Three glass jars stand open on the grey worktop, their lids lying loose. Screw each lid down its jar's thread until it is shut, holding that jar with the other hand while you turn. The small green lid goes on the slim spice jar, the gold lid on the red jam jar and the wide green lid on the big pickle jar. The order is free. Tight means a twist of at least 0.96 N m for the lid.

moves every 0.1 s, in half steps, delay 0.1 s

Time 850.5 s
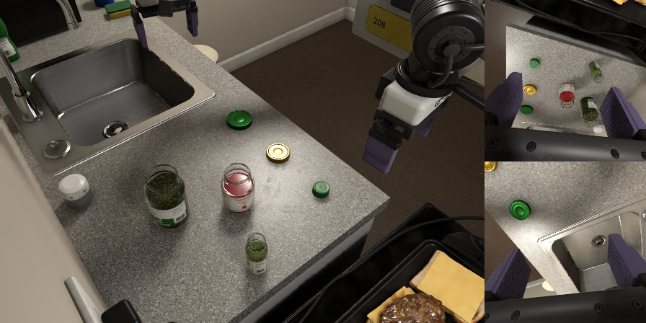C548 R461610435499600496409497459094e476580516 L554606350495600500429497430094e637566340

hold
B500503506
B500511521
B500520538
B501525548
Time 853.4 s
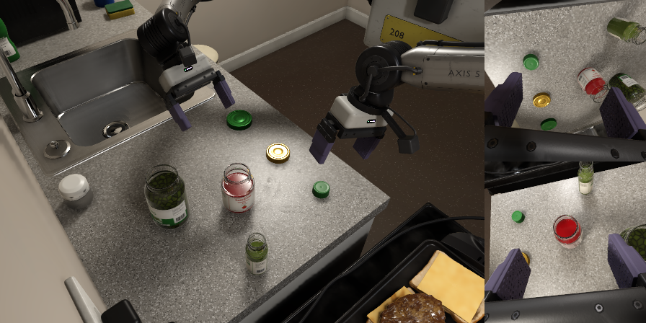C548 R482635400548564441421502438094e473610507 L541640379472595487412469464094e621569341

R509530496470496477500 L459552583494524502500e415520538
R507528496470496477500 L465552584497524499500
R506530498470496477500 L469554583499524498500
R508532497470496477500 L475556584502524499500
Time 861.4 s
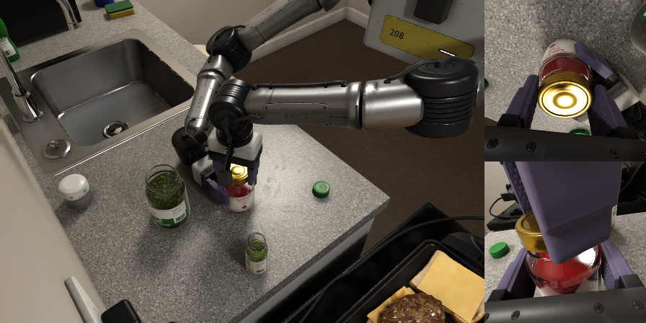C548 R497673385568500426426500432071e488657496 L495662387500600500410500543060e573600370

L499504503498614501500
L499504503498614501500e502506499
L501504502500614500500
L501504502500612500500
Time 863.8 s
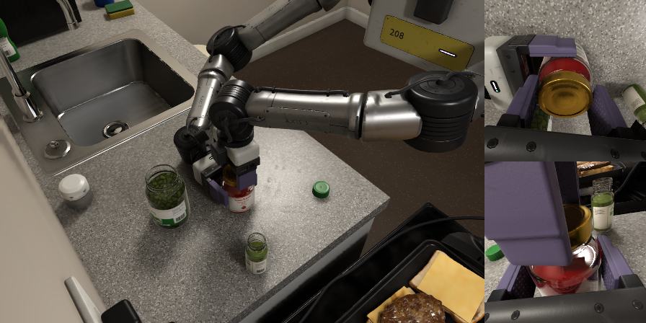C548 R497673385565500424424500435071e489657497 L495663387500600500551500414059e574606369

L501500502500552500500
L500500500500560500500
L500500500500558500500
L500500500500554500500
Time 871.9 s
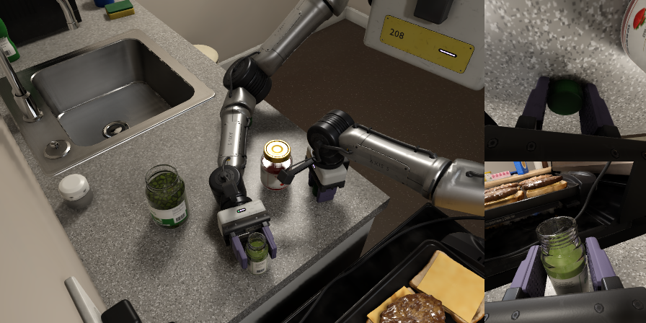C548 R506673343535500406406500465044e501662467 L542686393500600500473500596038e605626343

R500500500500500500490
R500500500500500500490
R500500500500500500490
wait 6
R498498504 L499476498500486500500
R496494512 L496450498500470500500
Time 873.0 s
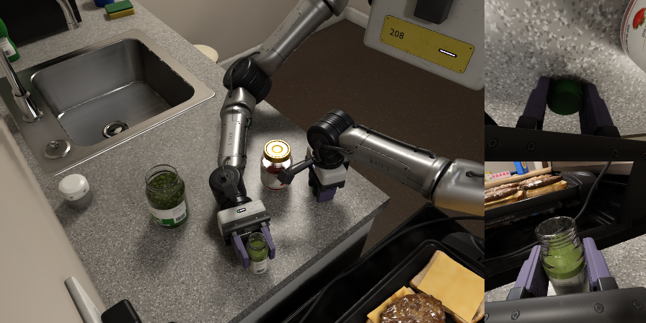C548 R506673344535500406406500465042e501662467 L542686393500600500472500596038e605626343

R493494522 L488430489500448500500e497460492
R492498527 L477422480500430500500
R491500530 L465418466500418500500
R493498526 L455422458500414500500
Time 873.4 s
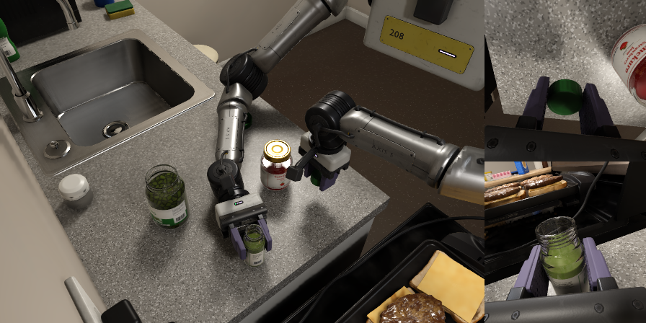C548 R504672348535500406406500465042e499662472 L539671390500600500435500576038e604619342

R495502518 L445430450500412500500
R497504509 L440438446500412500500
L437444441500412500500e476464514
L434450438498412501500
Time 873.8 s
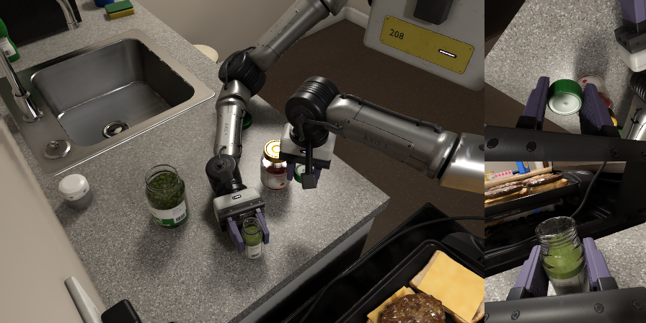C548 R503673352535500406406500465042e497663476 L527656379501600500402500520038e601613343

L433454436498412501500
L432464435498412501500
L428478432498412501500
L429496434498414501500
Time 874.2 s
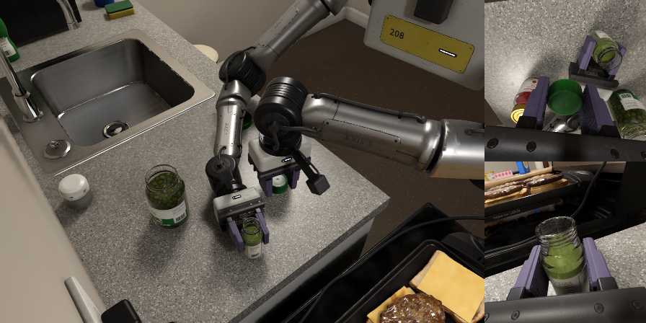C548 R503673352535500406406500465042e498663476 L513647365501600500411501455038e594607348

L444524449498422501500e456504542
L463548467498434501500e472516531
L483554485498452501500
R500500500 L494546494498470501500
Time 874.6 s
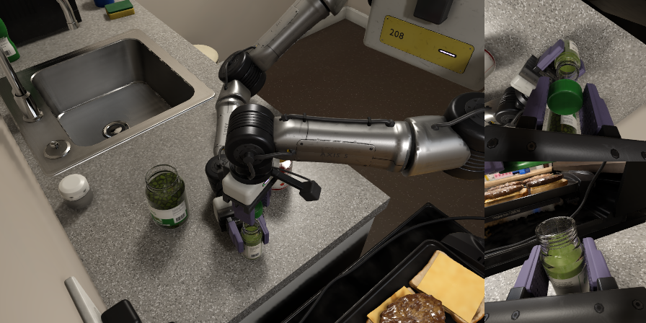C548 R503673352535500406406500465042e498663476 L502653355500600500447500415038e584607356

L499528498
hold
L500502500500500500500
hold
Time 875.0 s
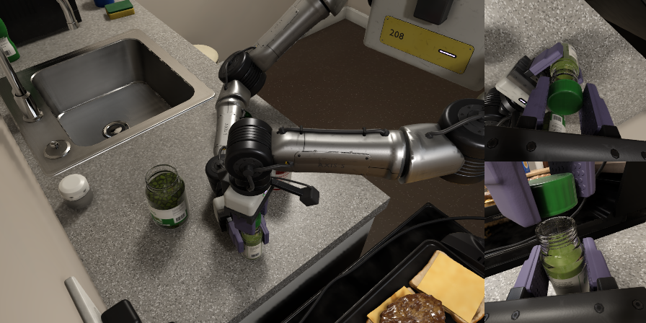C548 R503673352535500406406500465042e497663476 L502657355500600500455500411038e584611357

hold
L501508502
L501514502
L500518500
L500516500
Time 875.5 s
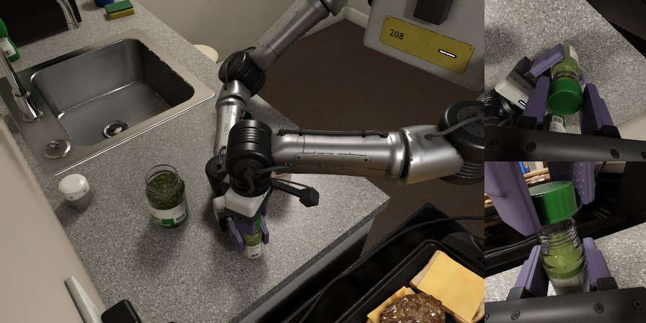C548 R503673352535500406406500465042e497663476 L502659355500600500455500411038e584612357

L498514501
L500512500
hold
hold
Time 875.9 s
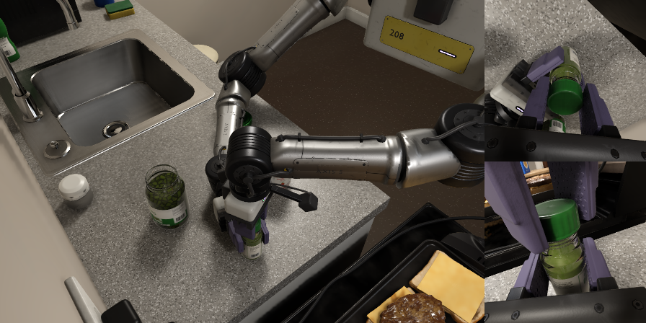C548 R503673352535500406406500465042e497663476 L502662355500600500455500411038e584614358

L500500500
hold
L500502500
L500510500
L500516500500504500500
L500512500500530500500
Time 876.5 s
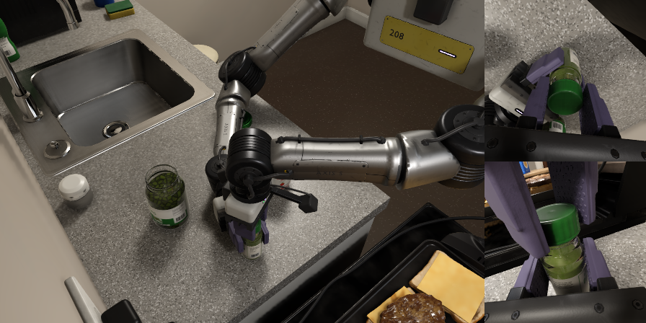C548 R503673352535500406406500465042e497663476 L502663355500600500455500411038e584614358

L499506503500562500500
L501506502500588500500e502496499
L501506502500604500500
L501506502500612500500
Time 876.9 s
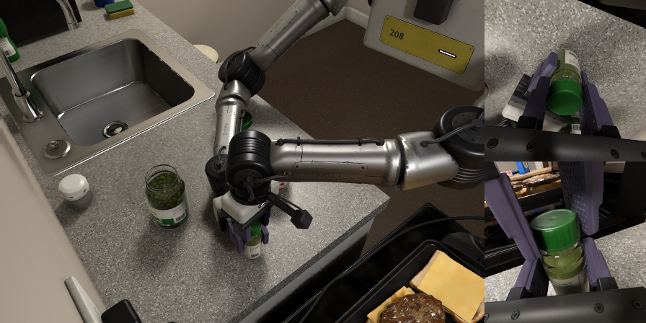C548 R503673352535500406406500465042e497663476 L502664355500600499424500435038e584614358

L499506503502612499500
L501504502502614499500e498500501
L501504502500614500500
L501504502500612500500
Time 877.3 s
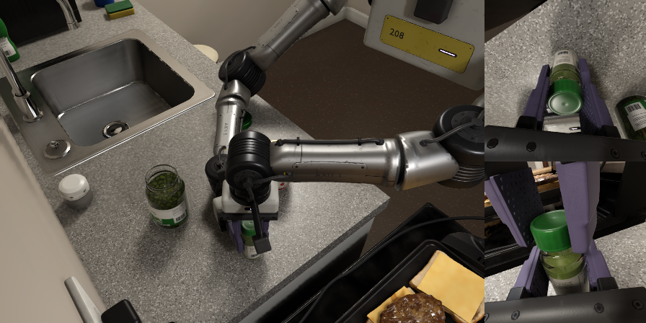C548 R503673352535500406406500465042e498663476 L502664355500600499403500523038e584614358

L501504502500612500500e499494498
L501504502500612500500
L501504502500612500500
L501504502500612500500
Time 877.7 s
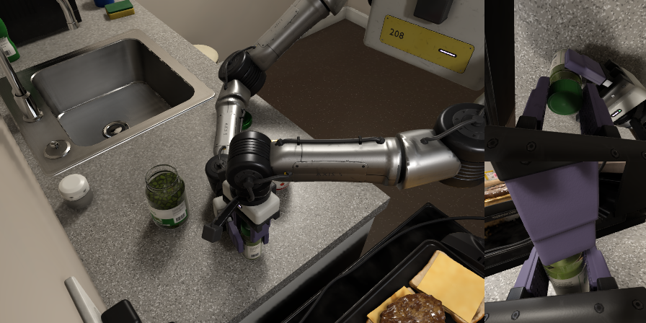C548 R503673352535500406406499465042e497663476 L502664355500600499442500582038e584613357

L501504502500612500500
L501502502500612500500e497498499
L501502502500612500500
L501502502500612500500
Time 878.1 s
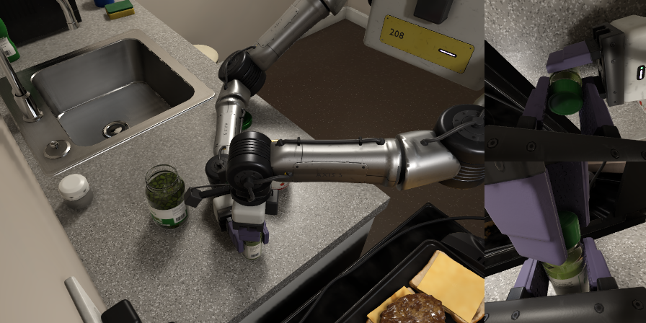C548 R503673352535500406406499465042e497663476 L502665355500600500521500598038e584614357

L500502500500610500500e496496501
L500502500500612500500
L500502500500612500500
L500502500500612500500
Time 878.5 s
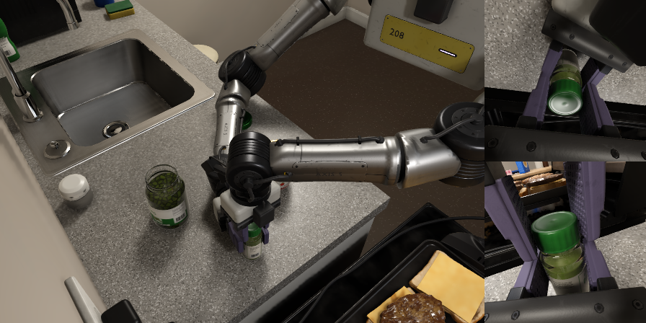C548 R503673352535501406406500465042e497663476 L502665355500600500587500550038e583613358

L500500500500608500500e500498500
L500500500500592500500
L500500500500570500500
L500500500501540502500
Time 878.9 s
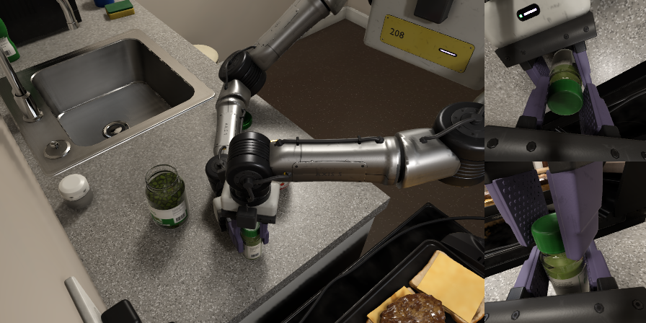C548 R503673352534500406406500466042e498663476 L502665355500600500597500476038e583613358

L500500500501516502500
hold
L500500500500504500500
hold
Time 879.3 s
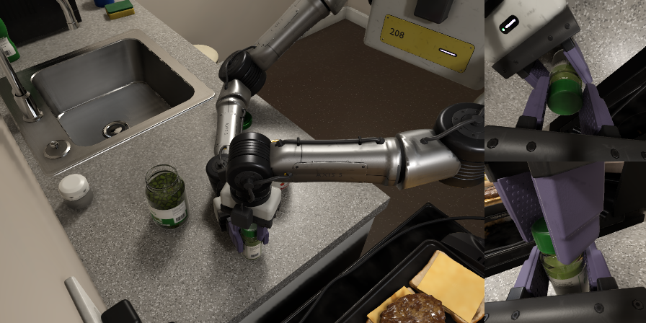C548 R503673352534501406406500466042e498663476 L502665355500600500592500460038e584613358

hold
L500500500501526502500
L500500500501548502500
L500500500500552500500
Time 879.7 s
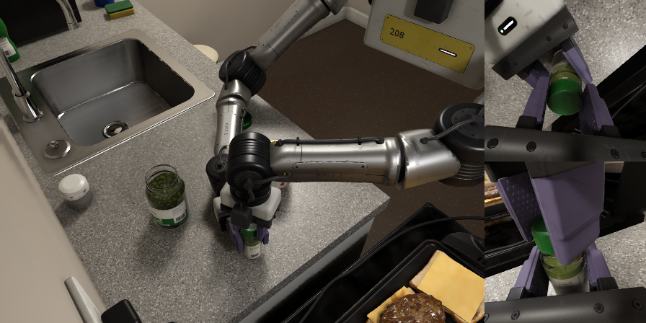C548 R503673352533501406406500467042e498663476 L502665355500600500586500449038e584613357

L499500503500550500500e500492500
L498500504501546502500
L499500503500542500500
L498500501498528501500
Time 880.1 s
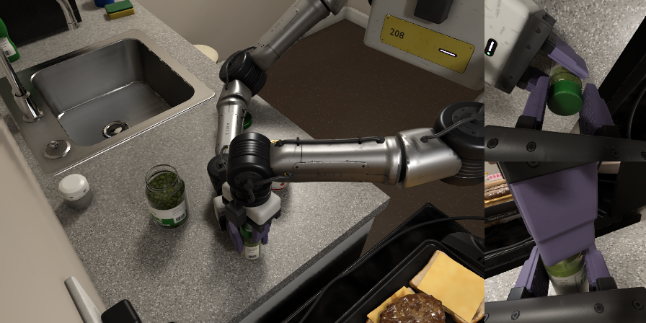C548 R503673352531500405405500469041e498663476 L502665355500600500569500427038e583612358

hold
hold
L499500503500506500523
hold
hold
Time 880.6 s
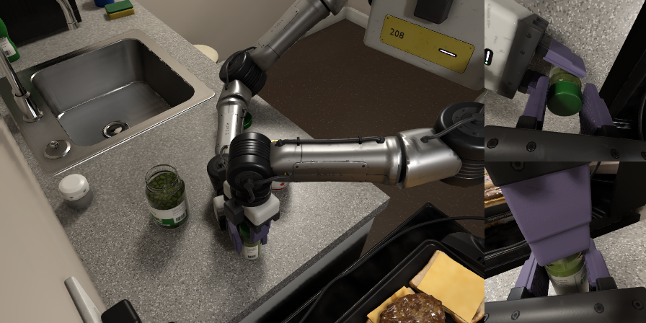C548 R502673352531500405405500469041e498664476 L502665355500600500563500422038e584613357

hold
L499500498500504500500
hold
hold
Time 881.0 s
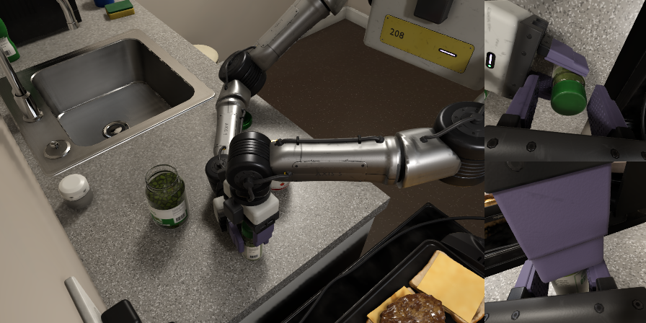C548 R503673352535500406406500465041e498663476 L502665355500600500560500420061e583613358

hold
R500500500500500500540 L502476499500492500500
R500500500500500500540 L503450501501480502500
R500500500500500500540 L508430512500462507500
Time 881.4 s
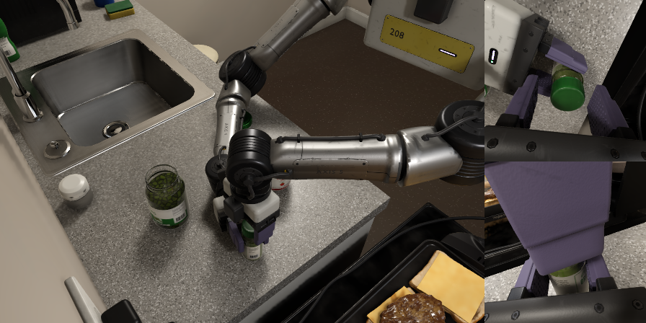C548 R503673352535500406406500465041e498663476 L502660355499600500566500425061e584610357

R500500500500500500540 L518428527499444513500
R500500500500500500540 L533446545499432520500e556468451
R499500503500500500537 L547470563501428526500
R493496522 L557492575504428531500
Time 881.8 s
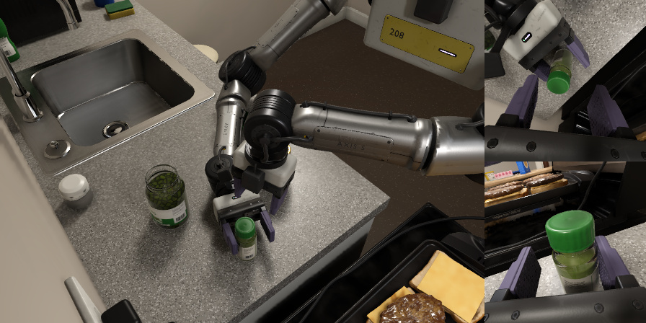C548 R503673352535500406406500465075e498663476 L508648364486599495592511462061e594604347

R484490544 L558506579508428533500
R476468557500504500500 L559516581514430532500
R472442555500506500500 L559518581519430528500
R474416537500506500500 L561520580523430520500
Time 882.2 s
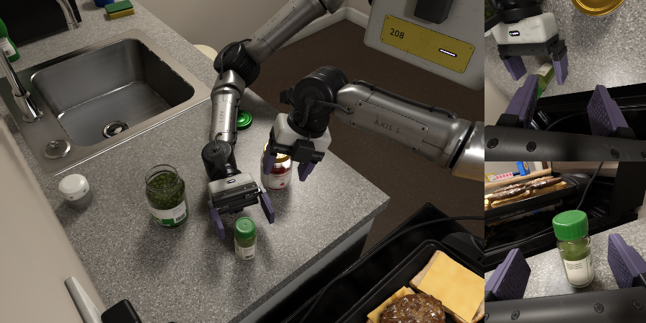C548 R499668361533500406406500467094e494661484 L519650379469594490594532508061e603607341

R477400516500508500500 L562524581529430512500
R477392498500510500500 L562524581533432507500e503540501
R477394487500510500500 L563522580535434505500
R472410473500508500500 L557516575534438504500
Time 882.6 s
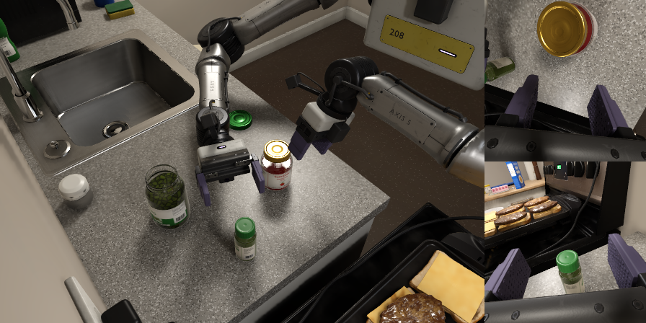C548 R494644363526500403403500474094e482642490 L534655399464593493569532565061e605617341

R471430464500506500500 L551512565530446502500
R473452467500504500500 L539508551522458500500
R476466478500504500500 L530504538516468499500
R483482489 L517502522509482499500
